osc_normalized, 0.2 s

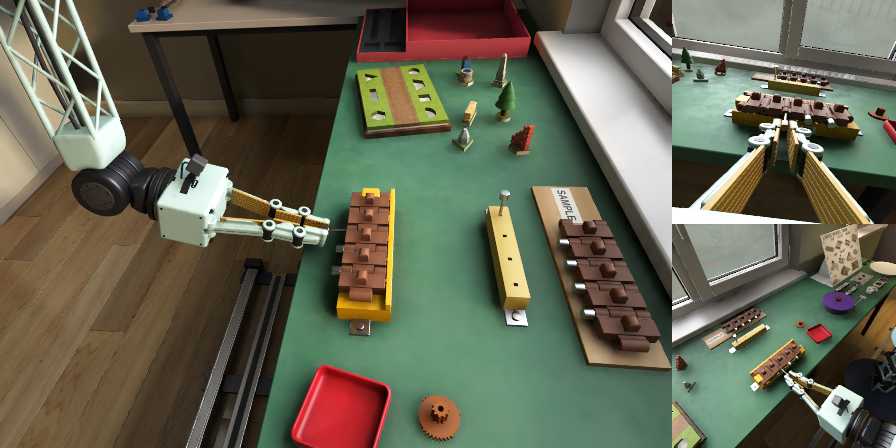R 658 303 32, 76 -58 -30, -61 -79 0, 12. Base. Camera 467 -161 527, 32 64 -70, 85 -52 -8

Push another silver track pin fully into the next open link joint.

[0.077, -0.061, -0.002, -0.009, -0.012, -0.001, 1.00, 0.000, 0.000, 0.000]
